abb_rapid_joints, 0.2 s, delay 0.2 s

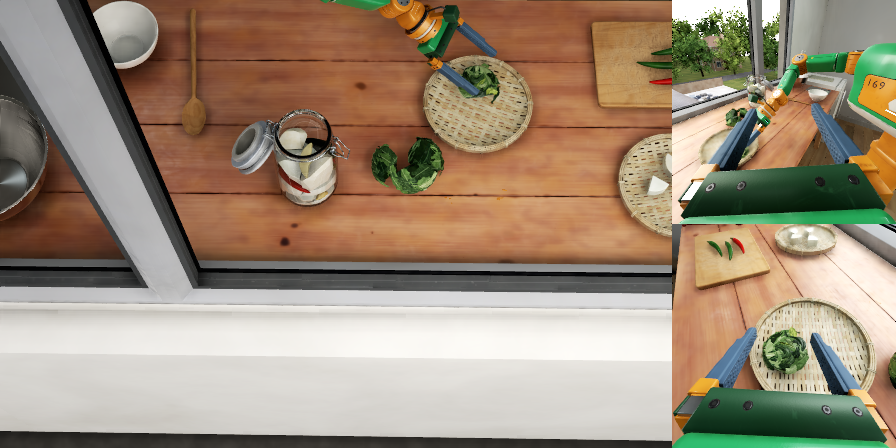R joints 83 45 -117 96 10 -25 -86, 525 -122 877, 74 33 -59, 35 -93 -9, 80. L joints 74 36 -62 47 -25 97 -77, 408 71 1100, -23 -97 -7, -96 22 15, 80. Torso joints 792. Camera 1081 -1009 2533, -29 26 -92, 69 72 -2
T_ROB_R: MoveAbsJ [83.1,45.3,-117.1,95.7,9.7,-25.2,-85.9], vmax, fine, tool0;
T_ROB_R: g_MoveTo 80.0;
T_ROB_L: MoveAbsJ [74.4,36.4,-61.9,47.3,-25.4,96.6,-77.0], vmax, fine, tool0;
T_ROB_L: g_MoveTo 80.0;
Set_torso [791.9];

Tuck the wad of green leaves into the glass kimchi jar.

T_ROB_R: MoveAbsJ [81.3,45.5,-116.1,93.2,7.2,-20.5,-86.2], vmax, fine, tool0;
T_ROB_L: MoveAbsJ [74.4,36.3,-61.9,47.1,-25.4,96.7,-77.1], vmax, fine, tool0;
